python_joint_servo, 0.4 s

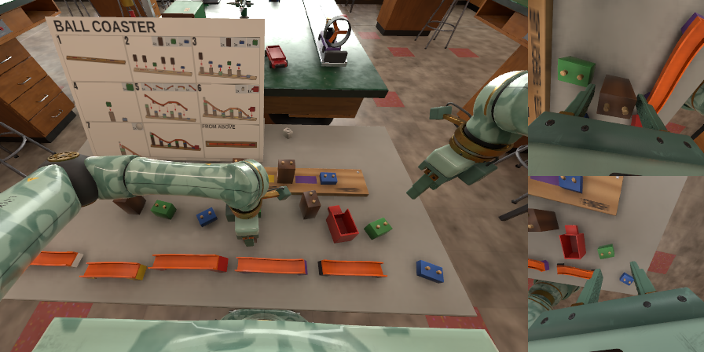R joints 82 74 -72 123 125 -115 62, 397 -340 955, -1 -1 -100, 42 -91 0, 50. L joints 72 22 -92 115 98 -110 45, 354 45 817, 0 1 -100, -100 -10 0, 72. Torso joints 294. Base. Head 1 54. Camera 157 2 1320, 59 1 -81, 2 -100 0
right.servo_j([1.423, 1.294, -1.259, 2.152, 2.185, -2.016, 1.080])
right.gripper.move(0.050)
left.servo_j([1.264, 0.389, -1.598, 2.011, 1.715, -1.920, 0.777])
left.gripper.move(0.072)
torso.move(0.294)
base.move(0.000, 0.000, 0.000)
head.move(0.023, 0.944)

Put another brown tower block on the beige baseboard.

left.servo_j([1.264, 0.388, -1.599, 2.008, 1.715, -1.918, 0.783])
left.gripper.move(0.036)
